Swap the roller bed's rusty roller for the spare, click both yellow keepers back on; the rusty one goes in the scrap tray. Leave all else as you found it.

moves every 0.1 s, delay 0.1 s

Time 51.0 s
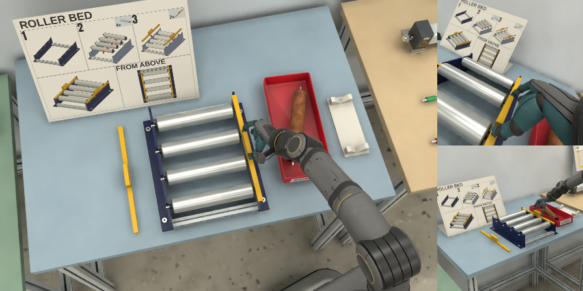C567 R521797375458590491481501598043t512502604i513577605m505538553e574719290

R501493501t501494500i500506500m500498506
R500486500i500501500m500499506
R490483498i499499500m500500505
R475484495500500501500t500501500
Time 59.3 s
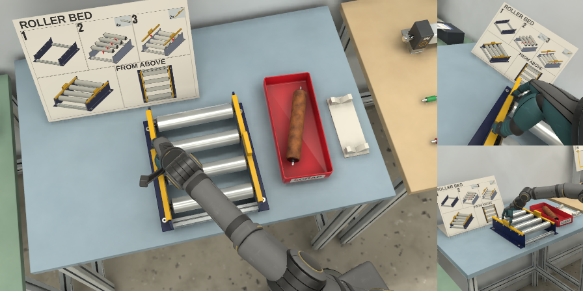C567 R464796363474596494480500598036t513507605i514573606m505538553e538740284

R508502502497500514500e514484501
R507502502496500518500t503528495e518482505
R505504502496500519500
R504506501497500514500
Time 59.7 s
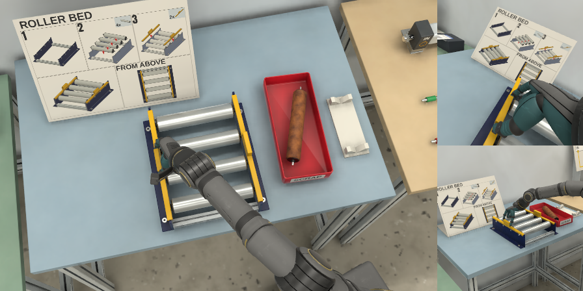C567 R466797364459591491480501598036t513507605i514573606m505538553e543736285

R503508501
R501511500
R501513500
hold
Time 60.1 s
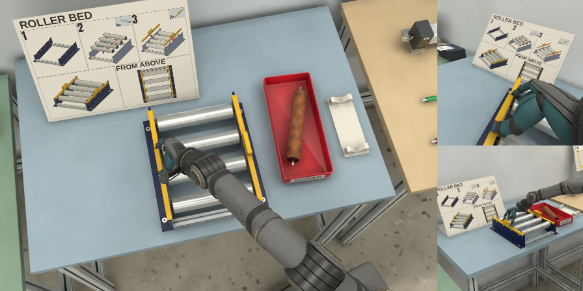C567 R466798364452587490480500598036t515507605i514573606m505538553e545734287

R500511500
R499506500
R499501500
R499498500
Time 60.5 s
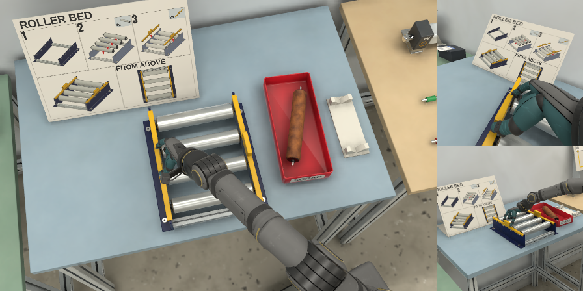C567 R466798364452587490480500598036t515506605i515573606m505538553e545734287

R499496500
R499496500
R500496500
hold
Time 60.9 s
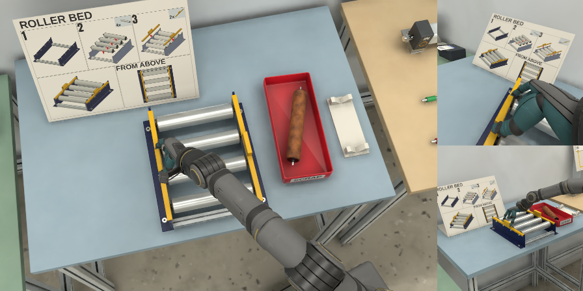C567 R466797364452587490480501598036t513507605i513573605m505538553e545734287

hold
R501499500t503521497i501478497
Rt501507500i500493500
R501500500t500499500i500501500
Rt500499500
Rt501498500i501501500
Rt501498500i501502500
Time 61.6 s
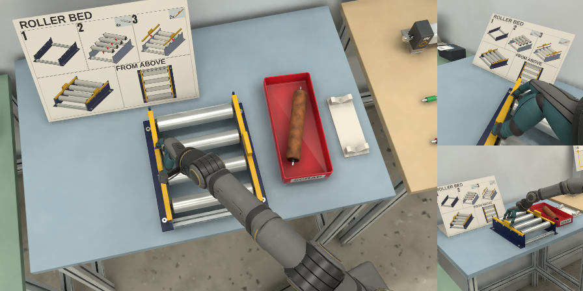C567 R466797363452587490480500598040t513504604i513575605m505538553e545734287

Rt500494500i500505500m500500501
R501499501t500490500i500509500m500499505
R503492501t500487499i500511499m500500505
R506483500i500509498m500500505
R514470495m500500505
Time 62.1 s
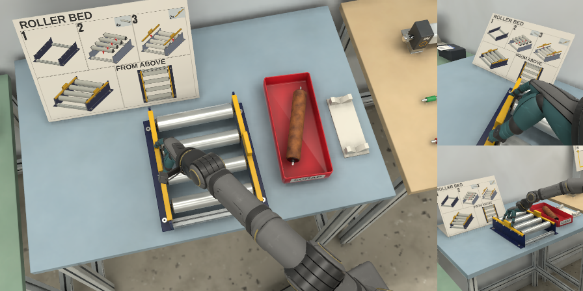C567 R466796364452587490480500598057t513492604i513586605m505537557e546733287

R522459489
R531451480m500499503
R537448474m500500502
R535455475
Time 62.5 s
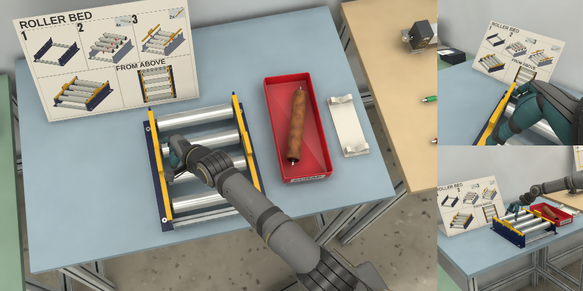C567 R474782359452587490480500598059t513489603i513586605m505536562e554725281

R529465479
R519479488
R510489494
hold
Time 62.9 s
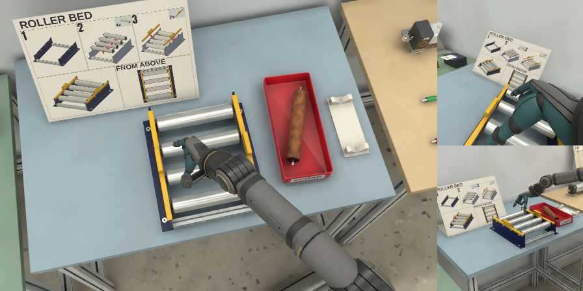C567 R481774353452587490480500598059t513489603i513586605m505537562e563720276

hold
hold
hold
hold
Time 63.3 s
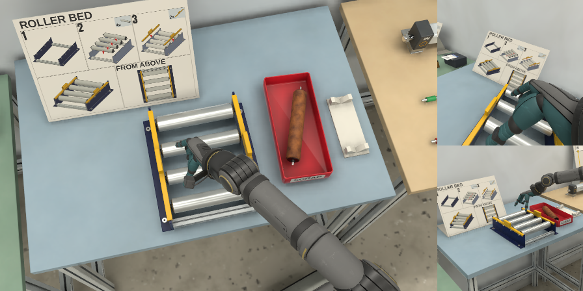C567 R481773353452587490480500598059t513489603i513586605m505537562e564719276

hold
hold
hold
hold
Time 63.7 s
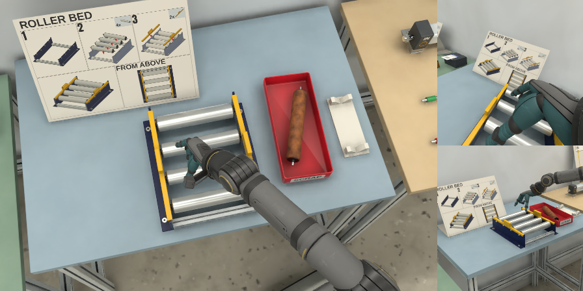C567 R481773353452587490480500598059t513489603i513586605m505537562e564719276

hold
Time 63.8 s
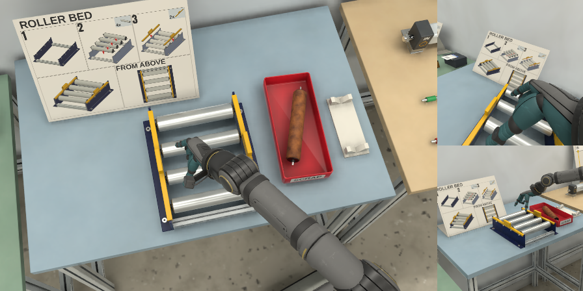C567 R481773353452587490480500598059t513489603i513586605m505537562e564719276

hold
hold
hold
hold
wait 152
done
